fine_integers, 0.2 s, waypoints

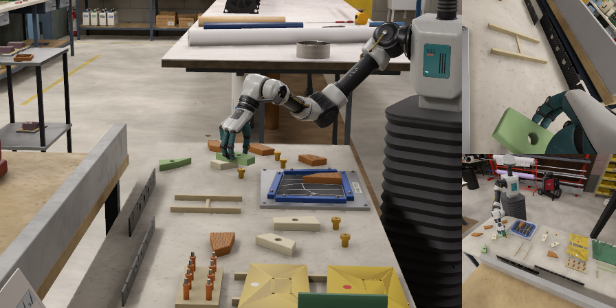R 585 -448 856, 0 0 -100, 98 -19 0, 48, tips 15 12 125, 24 75 125, 6 76 125, -10 40 65, -22 39 59. Base. Camera 2477 730 1473, -81 -52 -27, -54 84 1
58470,-44765,85602,-24186,-20010,35,4806,1479,1241,12480,2366,7492,12498,591,7600,12520,-981,4020,6476,-2162,3896,5853,0,0,0

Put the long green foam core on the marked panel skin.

59893,-41914,85575,-23232,-21122,-9,4589,1492,1379,12471,2349,7411,12576,593,7521,12509,-994,4038,6511,-2085,3911,5892,-16,46,1
